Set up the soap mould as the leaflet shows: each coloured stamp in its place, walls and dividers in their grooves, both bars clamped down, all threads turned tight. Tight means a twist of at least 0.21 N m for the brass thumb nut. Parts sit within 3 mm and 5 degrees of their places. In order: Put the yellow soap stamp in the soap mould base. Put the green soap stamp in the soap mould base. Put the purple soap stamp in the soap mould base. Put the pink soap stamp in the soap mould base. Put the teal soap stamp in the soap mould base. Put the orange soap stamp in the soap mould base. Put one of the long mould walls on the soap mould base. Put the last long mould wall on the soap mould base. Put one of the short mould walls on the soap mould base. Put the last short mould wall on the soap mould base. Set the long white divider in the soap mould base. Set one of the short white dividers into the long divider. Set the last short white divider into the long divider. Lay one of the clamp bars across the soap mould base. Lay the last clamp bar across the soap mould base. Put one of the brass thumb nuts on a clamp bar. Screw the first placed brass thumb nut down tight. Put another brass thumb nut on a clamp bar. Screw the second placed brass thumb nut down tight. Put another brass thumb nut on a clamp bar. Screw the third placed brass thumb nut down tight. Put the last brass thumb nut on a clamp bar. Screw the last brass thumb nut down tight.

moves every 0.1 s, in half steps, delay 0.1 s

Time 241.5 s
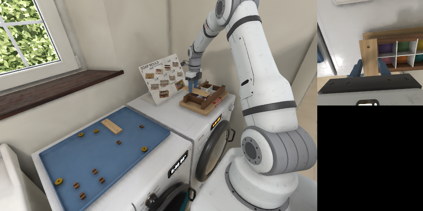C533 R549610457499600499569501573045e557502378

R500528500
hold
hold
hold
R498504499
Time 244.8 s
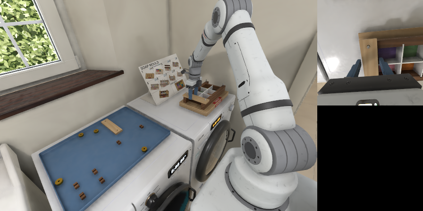C533 R549621458500600500568500573054e557508384

R463434488502500501500
R434450480503500503500
R407478469503500505500
R391500466503500505500
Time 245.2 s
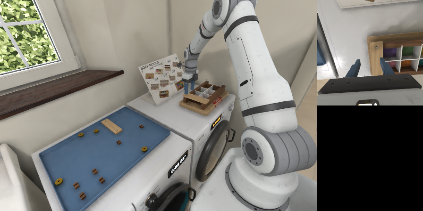C533 R539610455498600502568500573058e554502377

R390510468505500507500
R391514466505500507500
R390514465505500507500
R390512465505500507500
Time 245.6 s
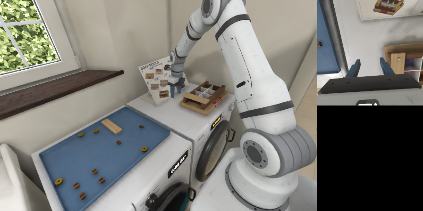C533 R517612448494600505568500573058e545500373

R390514465505500507500
R391514466505500507500
R390514465505500507500
R390512465505498507500
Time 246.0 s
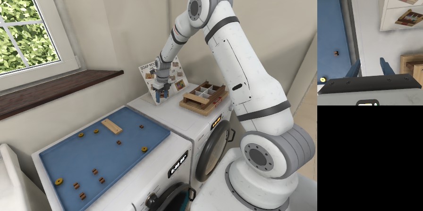C533 R494615441490599509568500573058e535501370

R391512466506498505500
R391512466506500505500
R388514466505500507500
R390514465505500507500
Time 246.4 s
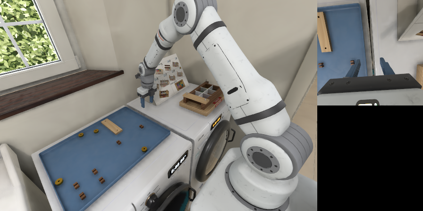C533 R472618434487598513568500573058e524504367

R390512468505500507500
R391512466505500507500
R390514465505500507500
R390514465505498507500
